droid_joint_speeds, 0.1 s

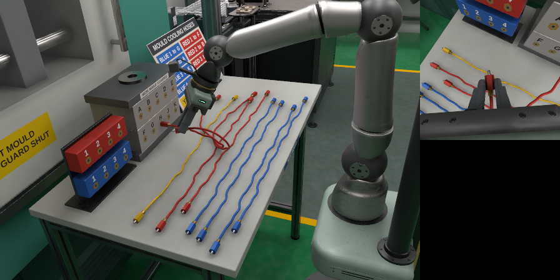R joints 8 -3 22 109 14 45 -25, 500 156 163, 43 27 -86, 53 -85 0, 16. Torso joints 348. Base. Camera 47 943 664, 37 -77 -52, -92 -39 -8

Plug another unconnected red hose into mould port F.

[0.12, 0.09, -0.08, 0.25, -0.26, -0.42, 0.58, 1.00, 0.000, 0.000, 0.000, 0.00]
